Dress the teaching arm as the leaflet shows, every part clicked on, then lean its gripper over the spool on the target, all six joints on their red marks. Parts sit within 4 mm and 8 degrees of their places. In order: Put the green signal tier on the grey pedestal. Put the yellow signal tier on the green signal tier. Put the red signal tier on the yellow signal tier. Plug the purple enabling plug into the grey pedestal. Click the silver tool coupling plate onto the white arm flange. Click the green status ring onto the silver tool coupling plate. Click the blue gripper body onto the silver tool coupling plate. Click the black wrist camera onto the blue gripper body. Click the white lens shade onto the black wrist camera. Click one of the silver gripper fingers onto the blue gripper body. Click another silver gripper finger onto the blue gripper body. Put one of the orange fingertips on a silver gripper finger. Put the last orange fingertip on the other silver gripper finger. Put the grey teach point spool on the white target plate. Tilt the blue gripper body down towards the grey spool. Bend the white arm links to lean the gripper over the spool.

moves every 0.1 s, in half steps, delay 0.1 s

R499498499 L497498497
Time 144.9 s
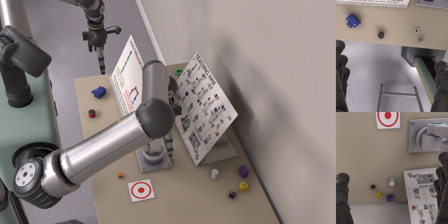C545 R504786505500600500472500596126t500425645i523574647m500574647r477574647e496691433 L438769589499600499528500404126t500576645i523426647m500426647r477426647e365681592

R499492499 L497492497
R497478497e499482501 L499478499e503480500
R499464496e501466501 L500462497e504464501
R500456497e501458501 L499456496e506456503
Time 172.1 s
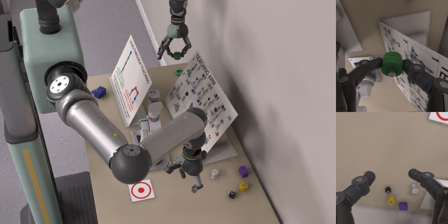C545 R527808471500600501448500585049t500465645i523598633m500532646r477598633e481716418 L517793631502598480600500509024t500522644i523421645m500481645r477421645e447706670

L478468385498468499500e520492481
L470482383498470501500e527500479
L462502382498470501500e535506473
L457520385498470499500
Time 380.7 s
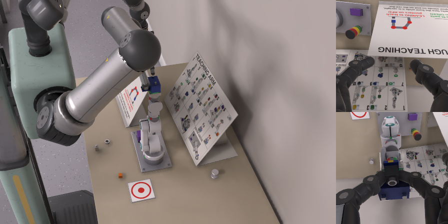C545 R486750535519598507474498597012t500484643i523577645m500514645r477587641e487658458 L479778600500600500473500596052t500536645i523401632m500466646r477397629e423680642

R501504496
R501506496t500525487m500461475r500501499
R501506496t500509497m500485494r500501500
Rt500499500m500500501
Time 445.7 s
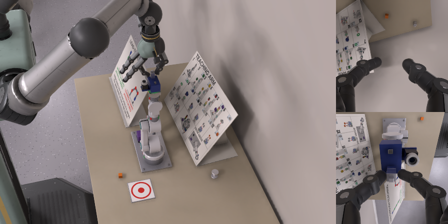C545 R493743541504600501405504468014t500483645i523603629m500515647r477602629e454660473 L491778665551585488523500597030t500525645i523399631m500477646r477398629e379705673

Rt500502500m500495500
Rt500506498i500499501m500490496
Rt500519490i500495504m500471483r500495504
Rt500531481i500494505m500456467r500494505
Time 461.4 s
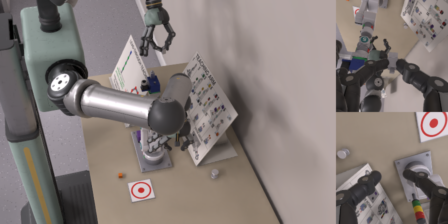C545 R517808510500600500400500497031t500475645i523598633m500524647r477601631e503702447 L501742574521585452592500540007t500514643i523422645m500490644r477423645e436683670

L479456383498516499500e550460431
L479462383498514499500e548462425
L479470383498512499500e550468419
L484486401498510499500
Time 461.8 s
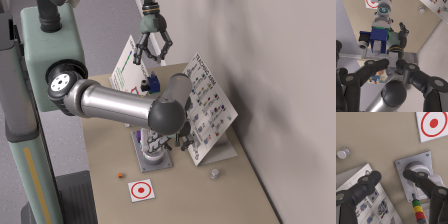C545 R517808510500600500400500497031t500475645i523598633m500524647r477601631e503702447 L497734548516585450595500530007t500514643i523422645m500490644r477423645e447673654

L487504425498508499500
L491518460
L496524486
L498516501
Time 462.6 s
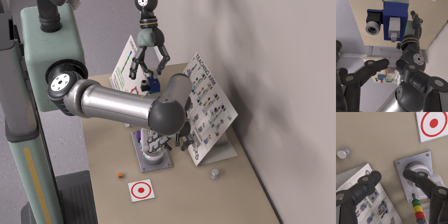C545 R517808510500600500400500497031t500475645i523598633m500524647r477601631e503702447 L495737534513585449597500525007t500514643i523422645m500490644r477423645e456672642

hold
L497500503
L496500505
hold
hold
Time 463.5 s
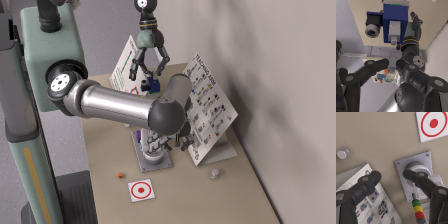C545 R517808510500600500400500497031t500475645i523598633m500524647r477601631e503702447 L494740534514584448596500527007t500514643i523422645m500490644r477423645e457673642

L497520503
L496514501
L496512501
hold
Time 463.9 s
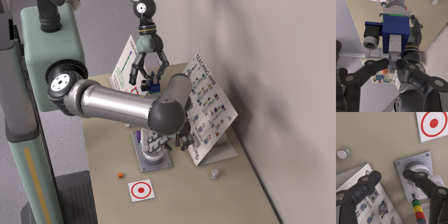C545 R517808510500600500400500497031t500475645i523598633m500524647r477601631e503702447 L494744535515584448596500528007t500514643i523422645m500490644r477423645e458676643

hold
hold
L498504501
L498510501
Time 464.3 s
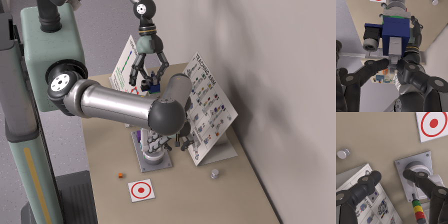C545 R517808510500600500400500497031t500475645i523598633m500524647r477601631e503702447 L494745535515584448596500528007t500514643i523422645m500490644r477423645e458676644

L498516501
L498520501
L498518501502500501500
hold
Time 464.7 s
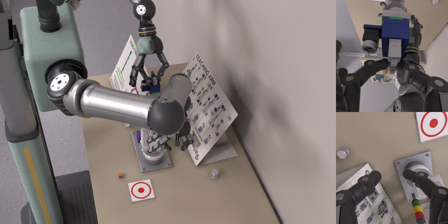C545 R516808510500600500400500497031t500475645i523598633m500524647r477601631e503702447 L494745535516583447596500528006t500513642i523422645m500489644r477423645e459677644

hold
L498510501
L498504501e497494495
L498500501
L495494503
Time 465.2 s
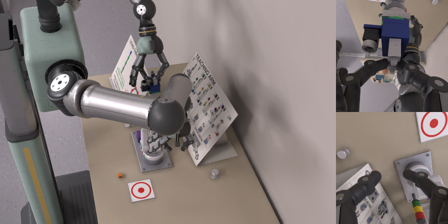C545 R517808510500600500400500497031t500475645i523598633m500524647r477601631e503702447 L494745535515584448596500528007t500514642i523422645m500489644r477423645e458676643

hold
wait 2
L498498501t500483492m500525486
Lt500499500m500501500
Lt500501500m500500501
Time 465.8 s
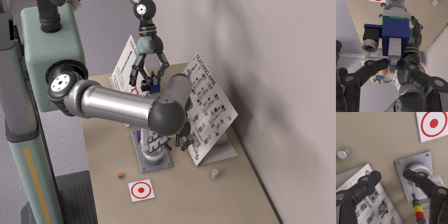C545 R517808510500600500400500497031t500475645i523598633m500524647r477601631e503702446 L494745535515584448596500528008t500515643i523422645m500489644r477423645e458676643

L498500501m500500499
Lt500500499m500500499
L498496501t500500499
L496476501t500501500
L497454510t500501500
L499452552502502501500
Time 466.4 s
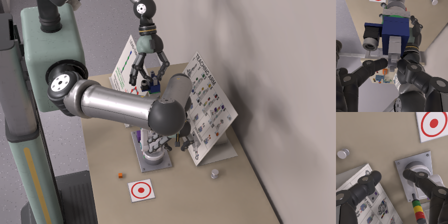C545 R517808510500600500400500497031t500475645i523598633m500524647r477601631e503702447 L494743535515584448596500528012t500517643i523422645m500486644r477423645e457675643

L500468596504506501500t500502501i500489494m500497501r500489494
L503490622506510502500t500503501i500486492m500495502r500486492e442510574
L506510627506510502500t500504501i500486492m500493502r500486492e444516567
L509524624508510502500t500507501i500487491m500492501r500487492e451520558
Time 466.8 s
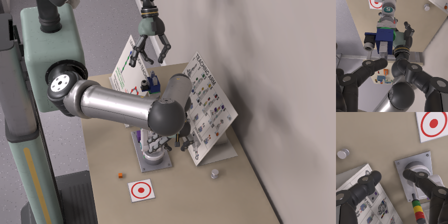C545 R517808510500600500400500497031t500475645i523598633m500524647r477601631e503702447 L495736552513585449597500524015t500518643i523414641m500485645r477415641e447675655

L509534622508512500500i500488491m500493501r500490493
L513540617510512501500t500505501r500491493
L513546615510512501500
L517552612510512501500i500498498
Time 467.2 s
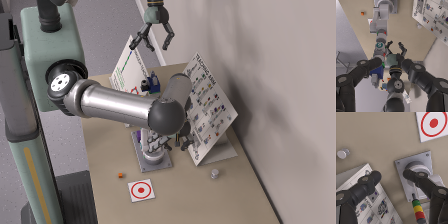C545 R517808510500600500400500497031t500475645i523598633m500524647r477601631e503702446 L498743579508588453599500515029t500524644i523400631m500477646r477402633e437680667

L519558610510514501500e488512513
L520566606510514501500i500499499e498510508
L522570601510514501500e507514504
L523576597511514499500e516516501
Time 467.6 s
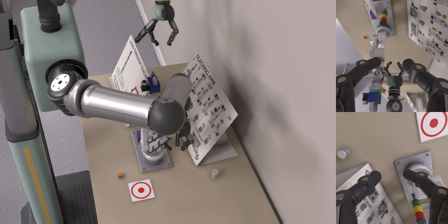C545 R517808510500600500400500497031t500475645i523598633m500524647r477601631e503702446 L502756603502591458600500505031t500525645i523398630m500476647r477398630e433684672

L525582591513514500500
L527586583511512499500
L529592578511512499500
L531596572511514499500e546546493
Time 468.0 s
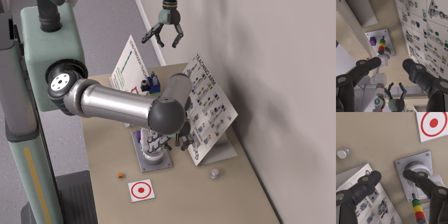C545 R517808510500600500400500497031t500475645i523598633m500524647r477601631e503702447 L507774624498593464600500494031t500525645i523397629m500476647r477398630e437688672

L533598564509514498500e548560494
L532606560509512498500e551566490
L532606553509510497500e550568486
L533608543509510497500e553572478
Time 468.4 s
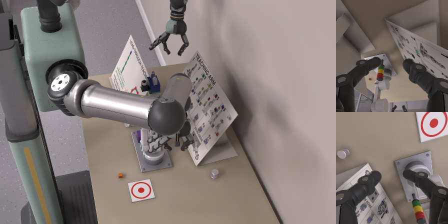C545 R517808510500600500400500497031t500475645i523598633m500524647r477601631e503702446 L514797639495595471599501484031t500525645i523397629m500476647r477398630e448700670

L535614538509510497500
L535616529507510496500e555578464
L533616522507510498500e555586456
L525602514505506497500e542576456
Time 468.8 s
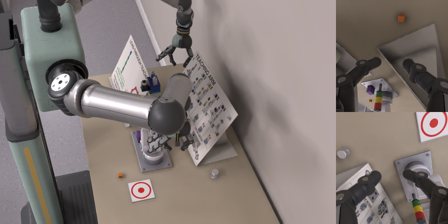C545 R517808510500600500400500497031t500475645i523598633m500524647r477601631e503702447 L522821648494597477597500476031t500525645i523397629m500476647r477398630e458716665

L517580505503504497500e532562464
L510552501503502497500
L500540500
L500516500
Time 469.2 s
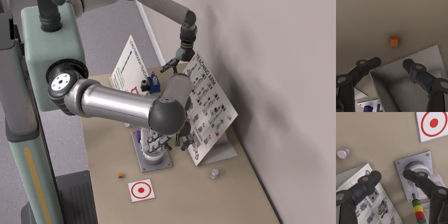C545 R517808510500600500400500497031t500475645i523598633m500524647r477601631e503702446 L526840651493598479596501472031t500525645i523397629m500476647r477398630e466729657

hold
hold
L498498499
L498502499
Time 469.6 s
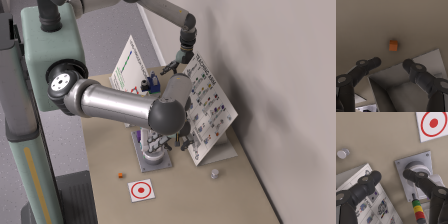C545 R517808510500600500400500497031t500475645i523598633m500524647r477601631e503702446 L526842651494598480596500472031t500525645i523397629m500476647r477398630e466731657

L499516498
L499530498
L499536498
L496536499501500498500
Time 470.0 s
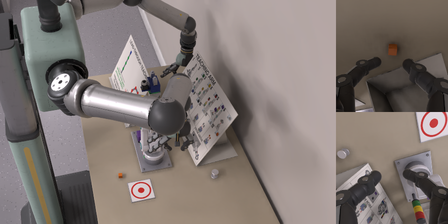C545 R517808510500600500400500497031t500475645i523598633m500524647r477601631e503702446 L527847651494598480596500472031t500525645i523397629m500476647r477398630e467734655

L496530499
L498522499t500498500m500502500e505534485
L498514499m500504499
L496508499t500489496i500504503m500517494r500502501
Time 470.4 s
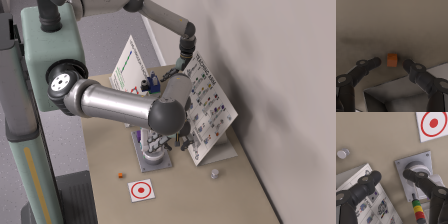C545 R517808510500600500400500497031t500475645i523598633m500524647r477601631e503702446 L527853651494598480596500472030t500525645i523397629m500477647r477398630e467740653

Lt500498500i500500501m500502500r500500499
Lt500493498i500501501m500508498r500501500
Lt500487496i500504503m500516494r500504503
Lt500500501i500499499m500499502r500498499
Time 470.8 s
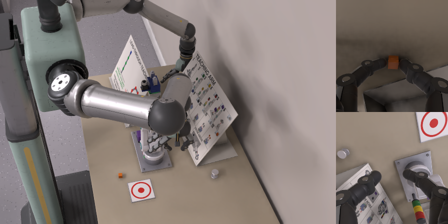C545 R517808510500600500400500497031t500475645i523598633m500524647r477601631e503702446 L527854650494598480596500472014t500518643i523399630m500486644r477399630e467741652

Lt500499500m500502500r500498499
Lt500485494i500501501m500523489r500502502
Lt500472485i500505504m500540472r500506505
Lt500469481i500506505m500542467r500506505
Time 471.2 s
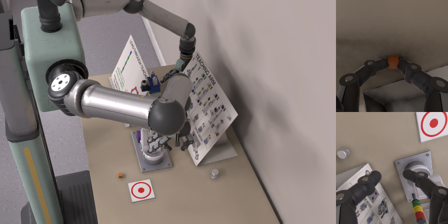C545 R517808510500600500400500497031t500475645i523598633m500524647r477601631e503702446 L527854650494598480596500472009t500516643i523400631m500489644r477400631e467741652

Lt500468481i500506505m500543467r500506505
Li500507505r500506505
Li500507504r500507505
Li500507504m500544466
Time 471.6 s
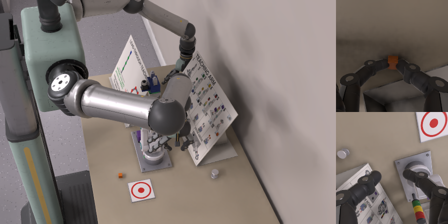C545 R517808510500600500400500497031t500475645i523598633m500524647r477601631e503702446 L527854650494598480596500472008t500515643i523408637m500489644r477407637e467741652

Li500507504
Li500507504r500503502
hold
Li500506503r500503502
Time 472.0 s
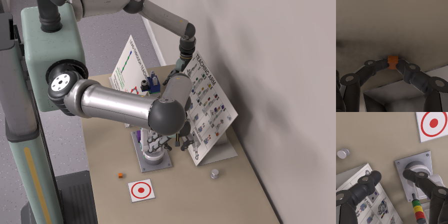C545 R517808510500600500400500497031t500475645i523598633m500524647r477601631e503702446 L527854650494598480596500472008t500515643i523416642m500489644r477412640e467741652

L497498497i500505503r500501501
hold
hold
Lr500498499
hold
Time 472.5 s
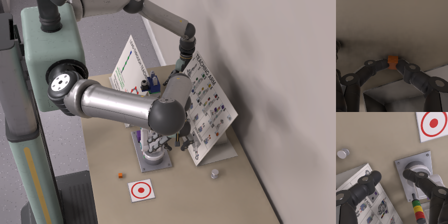C545 R517808510500600500400500497031t500475645i523598633m500524647r477601631e503702446 L527854650494598480596500472008t500515643i523420645m500489644r477413641e467741653

L496486499
L496462501
L489430503500496500500
L478400504500494500500
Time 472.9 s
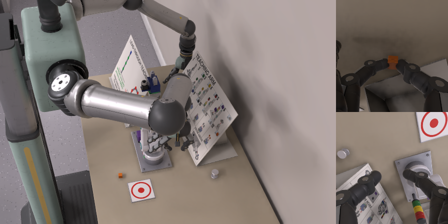C545 R517808510500600500400500497031t500475645i523598633m500524647r477601631e503702446 L526849650495598480596500472008t500515643i523422645m500489644r477412641e466738655

L470382501500494500500
L466378496500492500500
L467380486499492502500
L466380475499492502500
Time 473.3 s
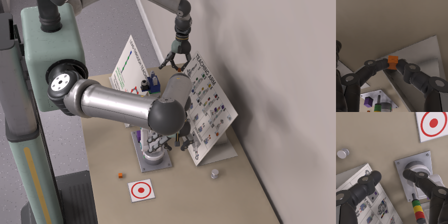C545 R516808510500600500400500497031t500475645i523598633m500524647r477601631e503702446 L520824650497598480598499478008t500515643i523422645m500489644r477412641e457722667

L467384465499490502500
L467386457499488502500e469444514
L467392448499490502500e476434503
L468396438499490502500e483434495
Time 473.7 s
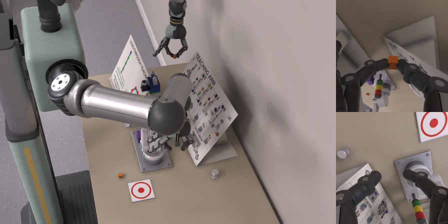C545 R517808510500600500400500497031t500475645i523598633m500524647r477601631e503702446 L514799641498598480599499486008t500515643i523422645m500489644r477412641e447709673

L471400431499488502500e488430486
L473406423499488502500e491434481
L473410415499488502500e495434474
L475418409499488502500e502444471
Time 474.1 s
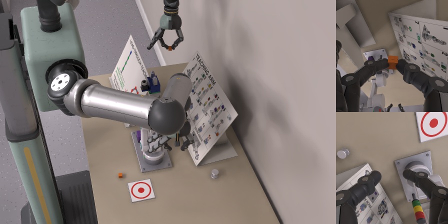C545 R517808510500600500400500497031t500475645i523598633m500524647r477601631e503702447 L508778626499598480600500495008t500515643i523422645m500489644r477412641e442694672

L476422405498488501500e509456469
L479428402498490501500e510448461
L481430398499490502500e514446452
L480434394499488502500e521456450
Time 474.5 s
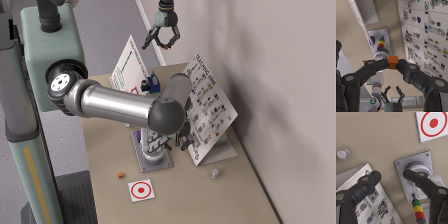C545 R517808510500600500400500497031t500475645i523598633m500524647r477601631e503702447 L503761605501598480600500504008t500515643i523422645m500489644r477412641e442682665

L482438392498488501500e525466451
L482440392498488499500
L483444390498490499500
L483446388498490501500
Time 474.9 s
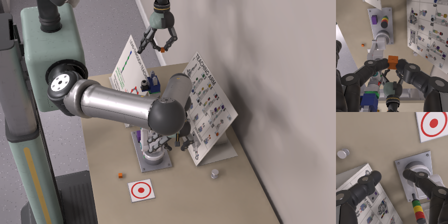C545 R517808510500600500400500497031t500475645i523598633m500524647r477601631e503702447 L500748582502598480599500513008t500515643i523422645m500489644r477412641e447673654

L483448388499490502500
L484448387499490502500
L484450387498492499500e520468414
L483454388498492499500
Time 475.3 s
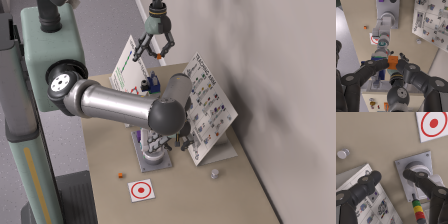C545 R517808510500600500400500497031t500475645i523598633m500524647r477601631e503702447 L497737557503598480598502521008t500515643i523422645m500489644r477412641e454666637

L485462397498492499500
L487478417
L490498445498498499500
L494514473498498499500
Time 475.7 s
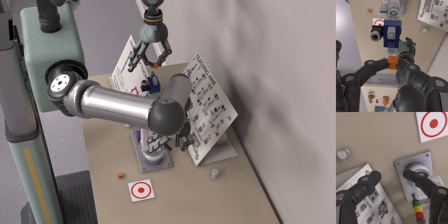C545 R517808510500600500400500497031t500475645i523598633m500524647r477601631e503702447 L495730536504598480597501525008t500515643i523422645m500489644r477412641e456661619

L497516495
L497508503t500470483m500544465
hold
hold
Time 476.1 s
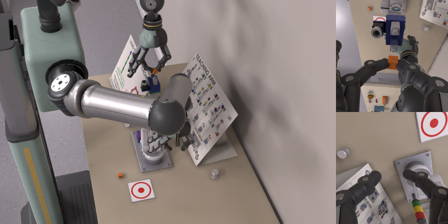C545 R517808510500600500400500497031t500475645i523598633m500524647r477601631e503702447 L495733534504598480597501526008t500515643i523422645m500489644r477412641e458663617

hold
L498514499498498501500
L499526502496498501500
L499528504498498501500
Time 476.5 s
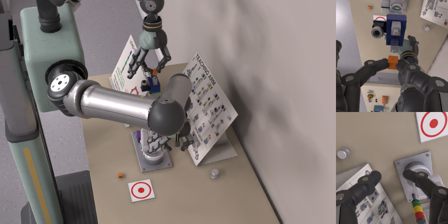C545 R516808510500600500400500497031t500475645i523598633m500524647r477601631e503702447 L495735533504598479596502527008t500515643i523422645m500489644r477412641e459664617

L499520502
L496516501
L496510501
L496508501
